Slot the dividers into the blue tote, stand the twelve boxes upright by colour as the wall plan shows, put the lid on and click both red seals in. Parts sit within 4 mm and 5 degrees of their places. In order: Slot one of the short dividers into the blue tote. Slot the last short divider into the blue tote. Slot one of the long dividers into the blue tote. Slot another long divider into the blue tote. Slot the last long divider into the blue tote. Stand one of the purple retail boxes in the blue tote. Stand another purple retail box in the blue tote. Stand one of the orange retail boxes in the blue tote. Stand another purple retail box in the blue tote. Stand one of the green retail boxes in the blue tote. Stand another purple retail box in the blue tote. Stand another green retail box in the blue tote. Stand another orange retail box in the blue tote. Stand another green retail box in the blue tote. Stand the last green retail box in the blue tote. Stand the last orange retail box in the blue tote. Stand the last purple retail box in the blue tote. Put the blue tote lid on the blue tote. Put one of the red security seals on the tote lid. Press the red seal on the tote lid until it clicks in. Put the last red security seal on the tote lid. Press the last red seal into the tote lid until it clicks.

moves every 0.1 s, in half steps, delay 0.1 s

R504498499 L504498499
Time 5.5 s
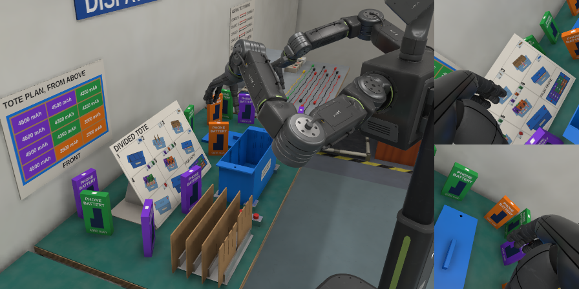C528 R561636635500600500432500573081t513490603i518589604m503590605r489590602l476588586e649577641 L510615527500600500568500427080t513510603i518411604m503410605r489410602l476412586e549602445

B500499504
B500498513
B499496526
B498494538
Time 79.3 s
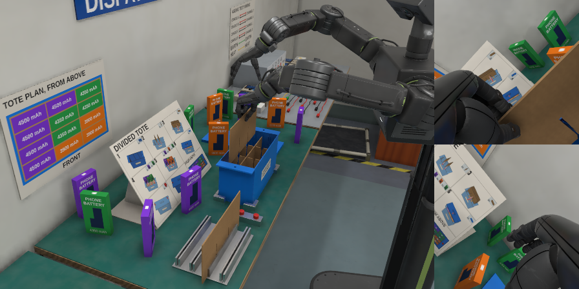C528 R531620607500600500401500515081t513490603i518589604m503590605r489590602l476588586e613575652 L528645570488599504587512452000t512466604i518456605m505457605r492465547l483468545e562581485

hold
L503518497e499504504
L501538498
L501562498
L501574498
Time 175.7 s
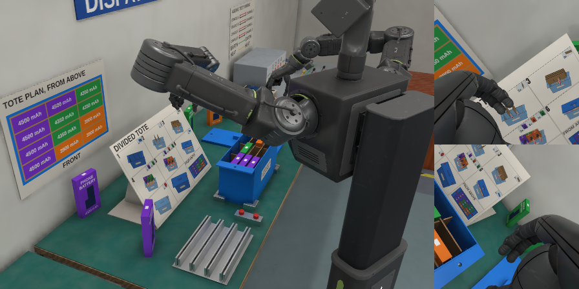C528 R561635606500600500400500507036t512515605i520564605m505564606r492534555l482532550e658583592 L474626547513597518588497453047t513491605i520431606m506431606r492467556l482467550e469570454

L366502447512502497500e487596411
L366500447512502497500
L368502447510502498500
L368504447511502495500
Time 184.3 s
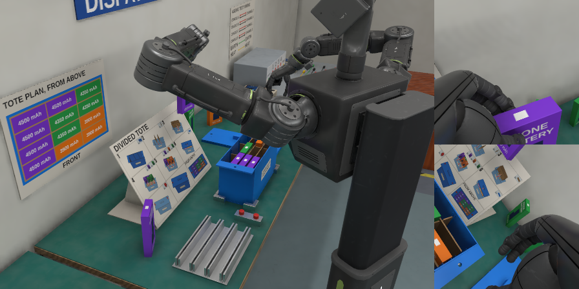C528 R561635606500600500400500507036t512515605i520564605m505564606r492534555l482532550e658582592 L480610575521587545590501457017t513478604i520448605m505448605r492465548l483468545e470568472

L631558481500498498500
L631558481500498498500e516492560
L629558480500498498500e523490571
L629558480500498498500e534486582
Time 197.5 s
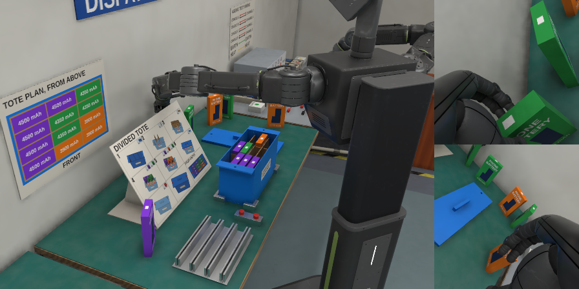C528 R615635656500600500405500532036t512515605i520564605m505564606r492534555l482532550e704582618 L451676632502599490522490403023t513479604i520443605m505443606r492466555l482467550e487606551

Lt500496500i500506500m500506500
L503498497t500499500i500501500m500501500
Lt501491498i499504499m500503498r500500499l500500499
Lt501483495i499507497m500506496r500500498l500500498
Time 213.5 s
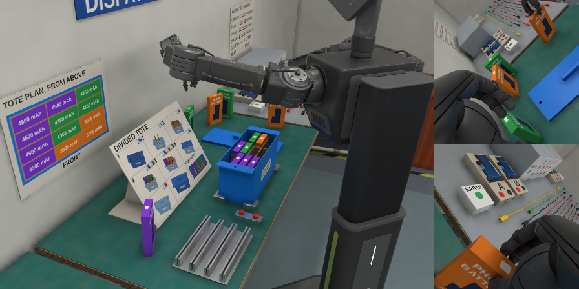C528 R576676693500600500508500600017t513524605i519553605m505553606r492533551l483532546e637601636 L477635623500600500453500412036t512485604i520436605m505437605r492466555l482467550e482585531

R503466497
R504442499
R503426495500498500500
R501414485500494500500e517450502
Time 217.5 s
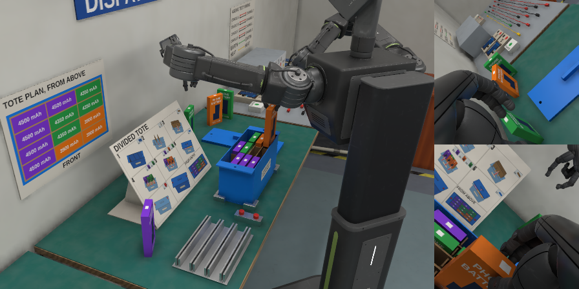C528 R553641583501600499407501536017t513524605i519553605m505553606r492533551l483532546e625570626 L477635623500600500453500412036t512485604i520436605m505437605r492466555l482467550e482585532

hold
hold
hold
hold
R502518500
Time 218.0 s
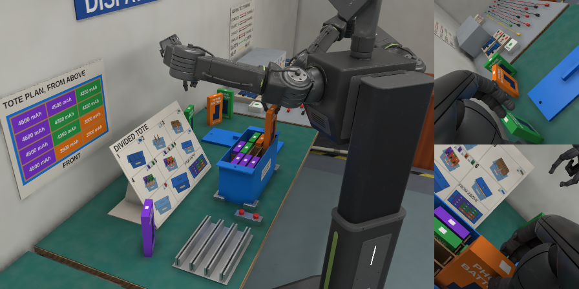C528 R553643583501600500407501536017t513524605i519553605m505553606r492533551l483532546e625571626 L477635623500600500453500412036t512485604i520436605m505437605r492466555l482467550e482585532

R502540500e486522501
R502568500
R502586500
R502594500
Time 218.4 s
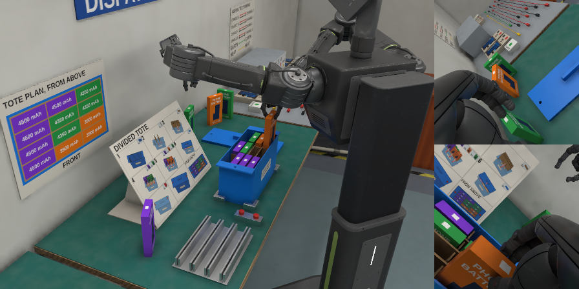C528 R553652583501600500407501536017t513524605i519553605m505553606r492533551l483532546e622577627 L477635623500600500453500412036t512485604i520436605m505437605r492466555l482467550e483585532

R502592500e485594516
R502578500e491586513
R502560500
R504536499
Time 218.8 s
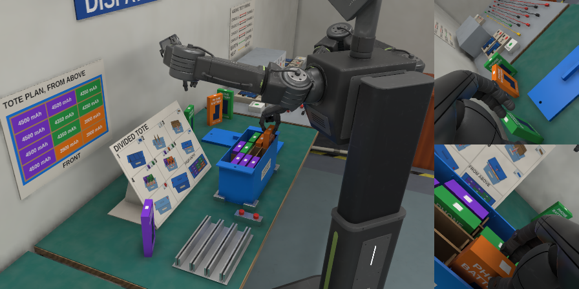C528 R553666583501600499407501536017t513524605i519553605m505553606r492533551l483532546e619590629 L477635623500600500453500412036t512485604i520436605m505437605r492466555l482467550e482585532

hold
hold
hold
hold
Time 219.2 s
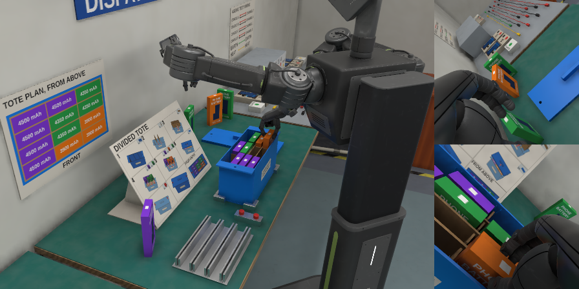C528 R553668583501600500407501536017t513524605i519553605m505553606r492533551l483532546e619593629 L477635623500600500453500412036t512485604i520436605m505437605r492466555l482467550e482585532

R502500500t501510497i499495498m500495498l499500500
Rt501500500i500499500m500499500l500500501
Rt500499500i500501500m500501500l501500500
Rt500499500i500502500m500502500l501500500
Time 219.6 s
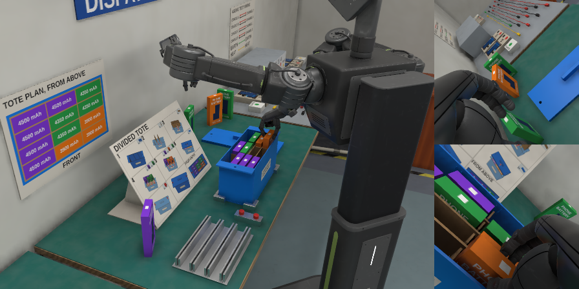C528 R553668583501600500407501536020t513522605i519554606m505554606r492533551l483532546e619593629 L477635623500600500453500412036t512485604i520436605m505437605r492466555l482467550e482585532

R504494499t500499500i500502500m500503500
R504490499t500498500i500503500m500503500
R504482499t499493500i500508500m500508500r500500502l500500501
R501474498m500508500l500500502
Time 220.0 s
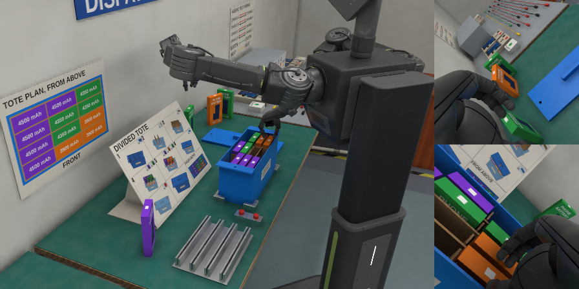C528 R553667584500600500407501536026t513519605i519559606m505558606r492533551l483532546e619592629 L477635623500600500453500412036t512485604i520436605m505437605r492466555l482467550e482585532

R501462498l500500502
R501456498i501502500r500500502l500501502
R504464499m501500499l500501502
hold
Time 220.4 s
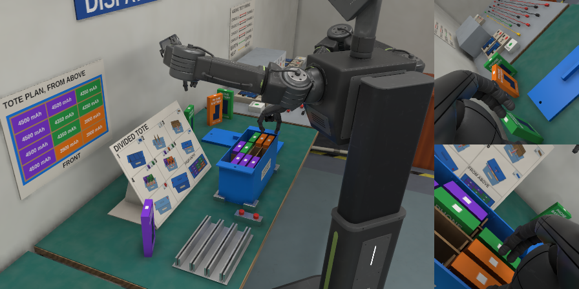C528 R553661583501600500407501536036t512515605i520564606m505564606r492533554l483532549e620588629 L477635623500600500453500412036t512485604i520436605m505437605r492466555l482467550e482585532

Rr499500501l500500501
Rr499500501
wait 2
B500499502
B500496507
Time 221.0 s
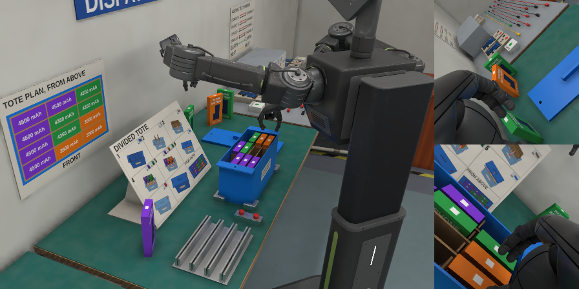C528 R553660583500600500407501536036t512514605i520564606m506563605r491533555l482532550e621587629 L477635623500600500453500412036t512485604i520436605m505437605r492466555l482467550e483585532

B501491515
R504498499 B502486524
B503482532
B503478540
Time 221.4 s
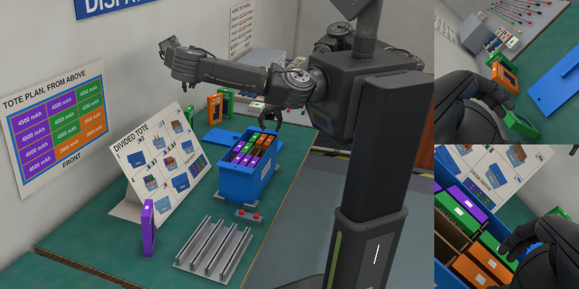C528 R554660582501600500405501531036t512514605i520564606m506563605r491533555l482532550e619587632 L476635618500600500457500410036t512485604i520436605m505437605r492466555l482467550e487585526

B504474547
B505470554
B505466560
B506462566
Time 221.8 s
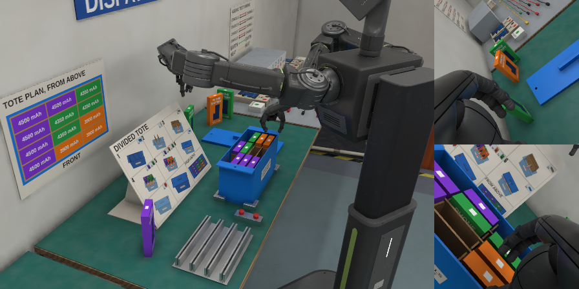C528 R556660579501600500402501517036t512514605i520564606m506563605r491533555l482532550e613587638 L474635603500600500471500404036t512485604i520436605m505437605r492466555l482467550e499585513

B507460572
B508458577
B508455580
B508453583
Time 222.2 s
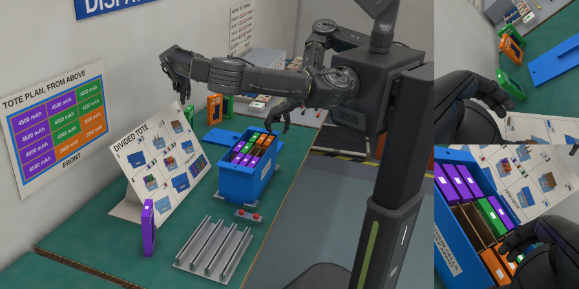C528 R560660576501600500400501496036t512514605i520564606m506563605r491533555l482532550e603587645 L475635582500600500491500400036t512485604i520436605m505437605r492466555l482467550e519585499

B509452585
B509452587
B509452587
B509452587
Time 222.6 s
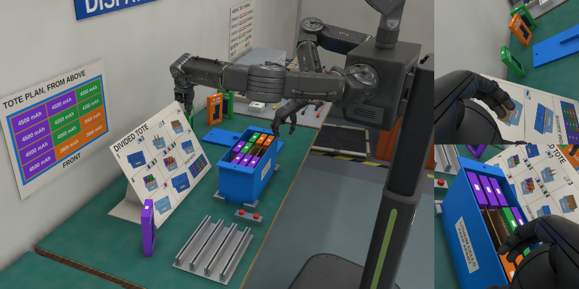C528 R566660573501600500404501472036t512514605i520564606m506563605r491533555l482532550e591587651 L482635558500600500516500401036t512485604i520436605m505437605r492466555l482467550e545585488

B509452586
B509453584
B508454581
B508456578
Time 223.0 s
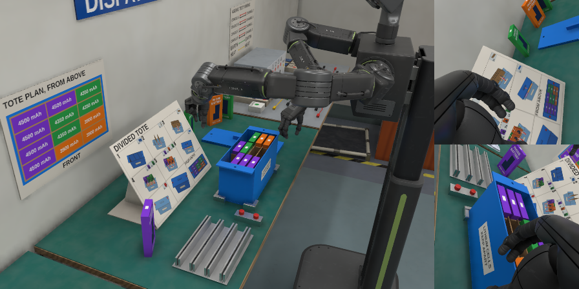C528 R572660571501600500414501449036t512514605i520564606m506563605r491533555l482532550e577587653 L494635536500600500540500408036t512485604i520436605m505437605r492466555l482467550e572585484

B507459574
B507462569
B506465563
B505468557
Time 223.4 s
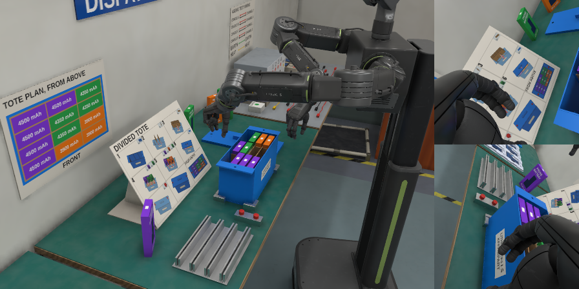C528 R578660571501600500426501432036t512514605i520564606m506563605r491533555l482532550e566587652 L509635521500600500558500419036t512485604i520436605m505437605r492466555l482467550e595585486

B504472550
B504476543
B503480536
B502484528
